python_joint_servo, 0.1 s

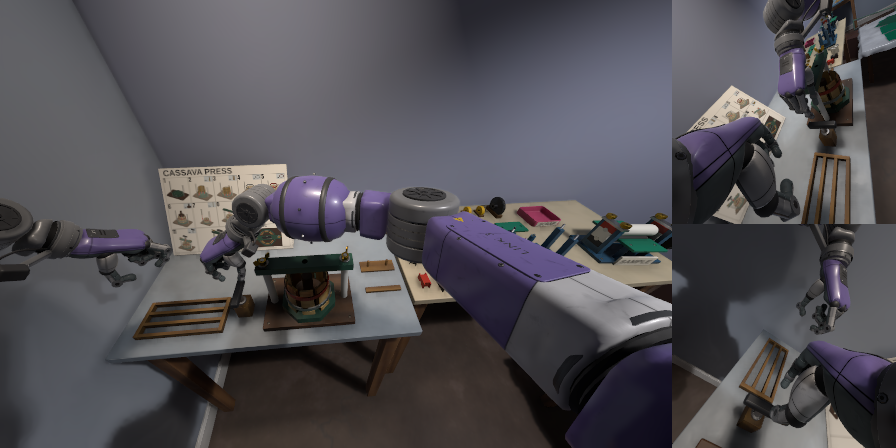R joints 93 10 -87 70 87 -49 -19, 524 121 162, -1 0 -100, 26 96 0, 16, tips 15 25 125, 15 69 126, 7 44 74, -10 41 66. L joints 94 57 -81 76 111 -58 -52, 552 282 203, 0 0 -100, -50 87 0, 21, tips 17 -22 106, 17 -72 108, 6 -44 74, -10 -40 66. Torso joints 485. Base. Camera 139 -24 606, 73 -22 -65, -29 -96 0
right.servo_j([1.623, 0.173, -1.520, 1.216, 1.524, -0.864, -0.339])
right.gripper.move(0.016)
right.move_thumb(0.015, 0.025, 0.125)
right.move_index(0.015, 0.069, 0.126)
right.move_middle(0.007, 0.044, 0.074)
right.move_ring(-0.010, 0.041, 0.066)
left.servo_j([1.635, 1.003, -1.412, 1.320, 1.944, -1.021, -0.902])
left.gripper.move(0.021)
left.move_thumb(0.017, -0.022, 0.106)
left.move_index(0.017, -0.072, 0.108)
left.move_middle(0.006, -0.044, 0.074)
left.move_ring(-0.010, -0.040, 0.066)
torso.move(0.485)
base.move(0.000, 0.000, 0.000)

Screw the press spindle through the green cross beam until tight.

right.servo_j([1.564, 0.142, -1.508, 1.133, 1.549, -0.844, -0.482])
right.gripper.move(0.017)
right.move_middle(0.006, 0.044, 0.074)
left.servo_j([1.634, 1.004, -1.412, 1.320, 1.945, -1.021, -0.903])
left.move_index(0.017, -0.072, 0.107)
left.move_ring(-0.010, -0.040, 0.065)
